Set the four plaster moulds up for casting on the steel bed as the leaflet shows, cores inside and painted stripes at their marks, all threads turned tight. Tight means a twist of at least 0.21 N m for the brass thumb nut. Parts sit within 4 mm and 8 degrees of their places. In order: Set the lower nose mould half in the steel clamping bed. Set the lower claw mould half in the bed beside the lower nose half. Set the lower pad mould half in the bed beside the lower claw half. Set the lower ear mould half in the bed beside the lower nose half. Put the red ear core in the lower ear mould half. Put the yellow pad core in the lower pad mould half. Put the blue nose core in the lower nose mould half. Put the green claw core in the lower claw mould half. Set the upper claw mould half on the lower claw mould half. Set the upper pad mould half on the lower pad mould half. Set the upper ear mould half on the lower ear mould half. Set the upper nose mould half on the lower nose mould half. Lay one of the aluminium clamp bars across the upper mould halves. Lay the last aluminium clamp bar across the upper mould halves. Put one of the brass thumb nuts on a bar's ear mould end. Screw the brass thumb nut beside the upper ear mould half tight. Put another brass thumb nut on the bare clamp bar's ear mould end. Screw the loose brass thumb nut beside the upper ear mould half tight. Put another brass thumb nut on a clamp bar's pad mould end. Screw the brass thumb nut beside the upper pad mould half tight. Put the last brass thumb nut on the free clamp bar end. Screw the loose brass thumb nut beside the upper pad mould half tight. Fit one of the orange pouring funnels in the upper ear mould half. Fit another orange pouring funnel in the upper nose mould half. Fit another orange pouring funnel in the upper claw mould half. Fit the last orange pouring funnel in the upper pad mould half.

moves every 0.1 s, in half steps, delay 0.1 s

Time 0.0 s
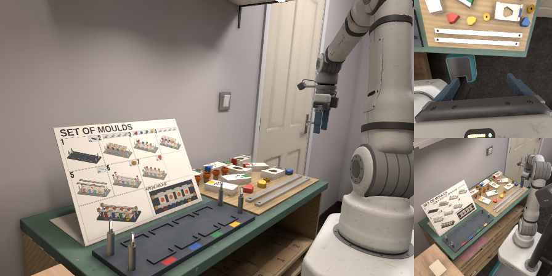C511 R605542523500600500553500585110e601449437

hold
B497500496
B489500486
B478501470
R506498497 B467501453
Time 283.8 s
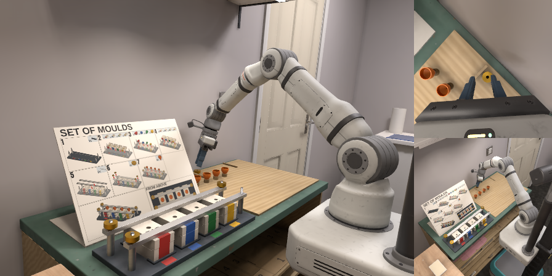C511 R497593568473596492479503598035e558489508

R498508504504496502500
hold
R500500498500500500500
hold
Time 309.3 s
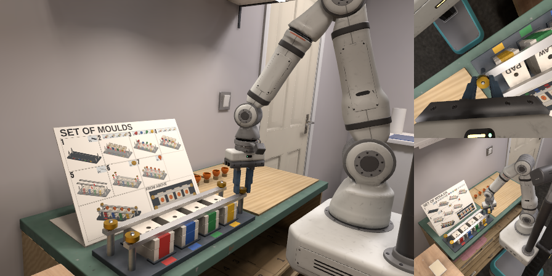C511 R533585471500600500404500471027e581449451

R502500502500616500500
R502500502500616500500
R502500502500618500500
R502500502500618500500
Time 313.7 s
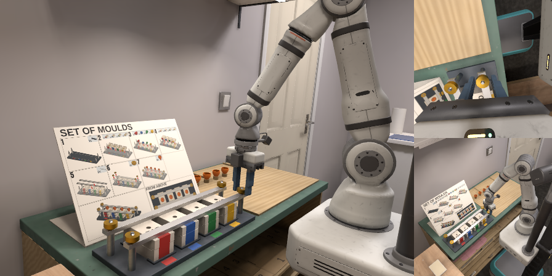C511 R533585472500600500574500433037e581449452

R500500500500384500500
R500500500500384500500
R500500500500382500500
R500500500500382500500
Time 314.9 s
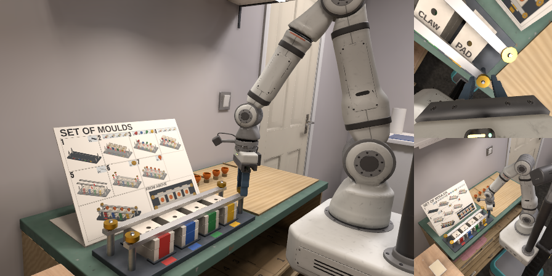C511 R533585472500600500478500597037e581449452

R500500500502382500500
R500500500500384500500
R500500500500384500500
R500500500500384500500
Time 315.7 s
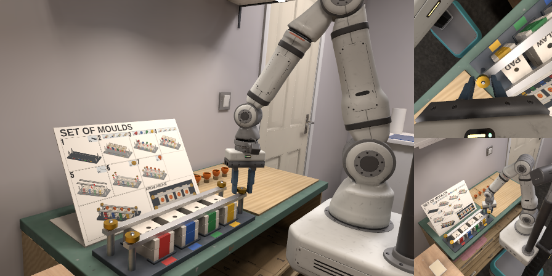C511 R533585472500600500406500466037e581450452

R500498500500452500500
hold
hold
R500500500500502500485
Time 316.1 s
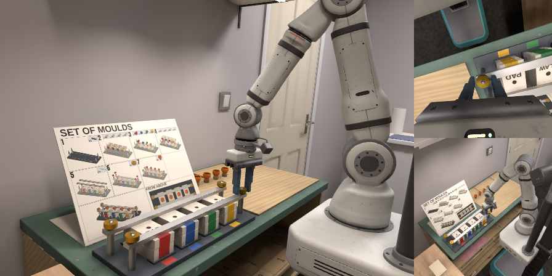C511 R533585472500600500421500438037e581450452

hold
hold
hold
hold
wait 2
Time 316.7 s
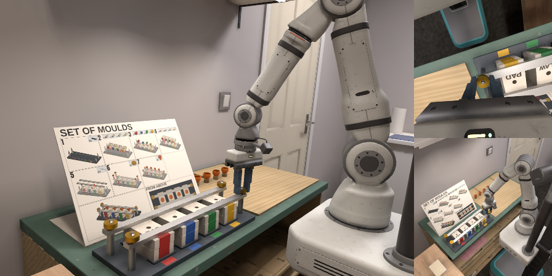C511 R533585472500600500421500439027e581450452

hold
R502500500500508500494
R502500500500546500500
R502500500500590500500
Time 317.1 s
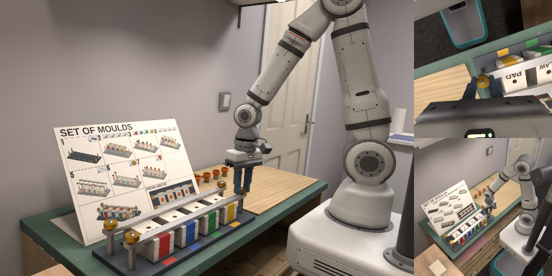C511 R533585472500600500418500443027e581450452

R502500500500612500500
R502500500500616500500
R502500500500618500500
R502500500500618500500
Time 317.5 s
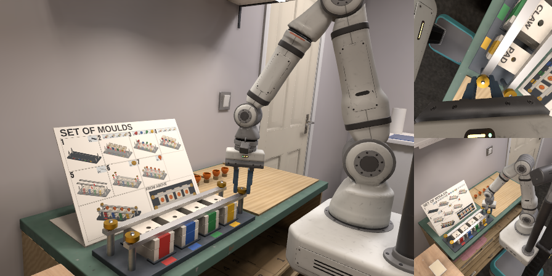C511 R533585472500600500402500518027e581450452

R502500500500618500500
R502500500500618500500
R502500500500618500500
R502500500500618500500
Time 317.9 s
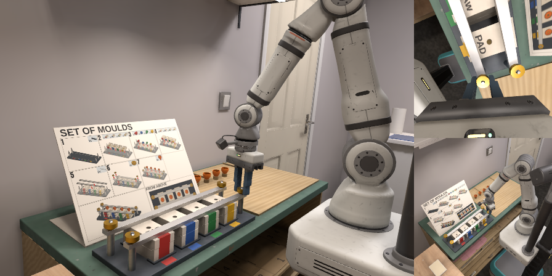C511 R533585472500600500449500586027e581450452

R502500500500618500500
R502500498500618500500
R502500498500618500500
R502500498500618500500
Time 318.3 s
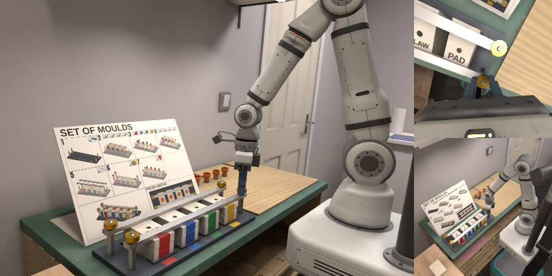C511 R532585472500600500530500595027e581450452

R502500498500618500500
R502500498500618500500
R502500498498616500500
R502500498498616500500
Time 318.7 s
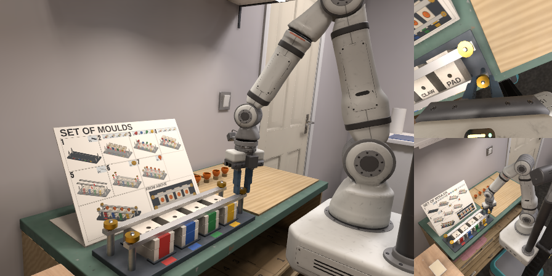C511 R533585472500600500591500540027e581450452

R502500498500618500500
R502500498500618500500
R502500498500618500500
R502500498500618500500
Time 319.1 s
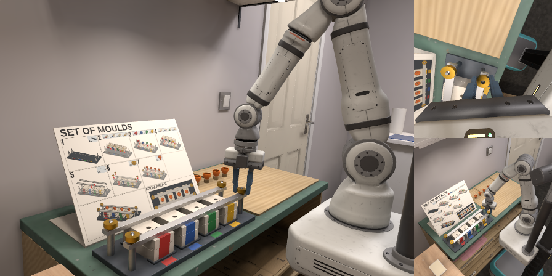C511 R533585472500600500591500459027e581450452

R502500498500618500500
R500500498500618500500
R500500498500618500500
R500500498500610500500
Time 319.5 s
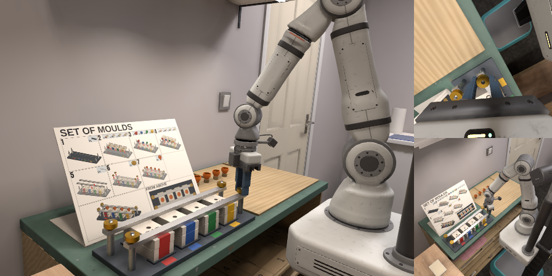C511 R533585472500600500529500404027e580450452

R500500498500572500500
hold
hold
hold
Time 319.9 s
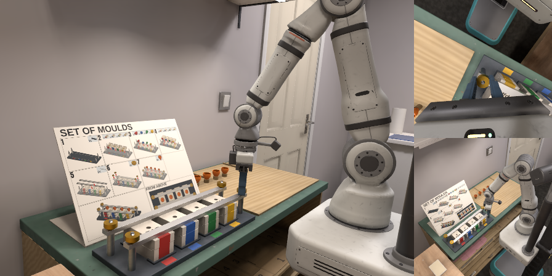C511 R533585472501600500488500401027e580450452

R500500498500500500510
hold
hold
hold
R500500502500474502500
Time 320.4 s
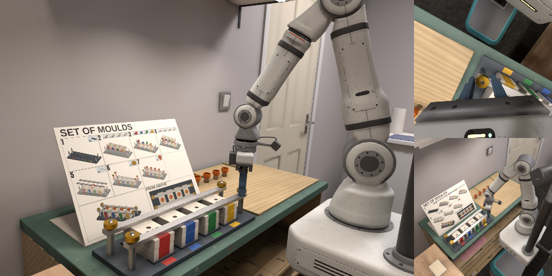C511 R533585471501600500488500401037e580450452

R500500500500430502500
R502500500500396500500
R500500500500382500500
R500500500500380500500
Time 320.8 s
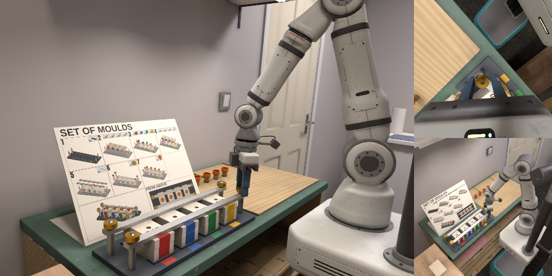C511 R533585471500600500530500405037e581450452

R500498500500382500500
R500498500500382500500
R500500500500382500500
R500500500500382500500
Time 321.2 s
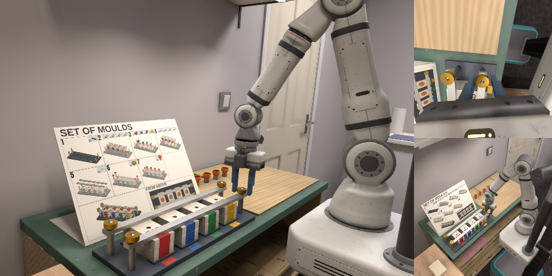C511 R533585472500600500592500461037e581450452

R500500500500382500500
R500500500500380500500
R500500500500380500500
R500500500500382500500
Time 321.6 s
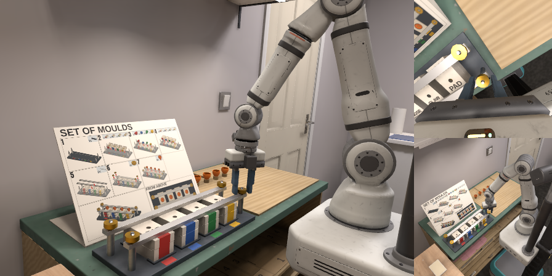C511 R533585472500600500590500544037e580450452

R500500500500382500500
R500500500500382500500
R500500500500382500500
R500498500500382500500
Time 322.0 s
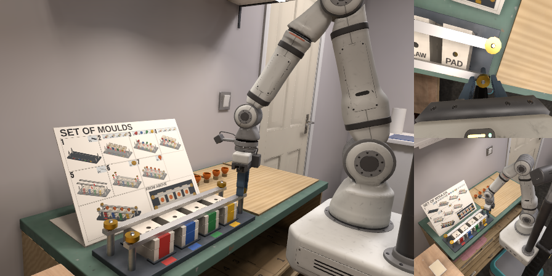C511 R533585472500600500526500597037e580450452

R500498500500382500500
R500500500500380500500
R500500500500380500500
R500500500500382500500
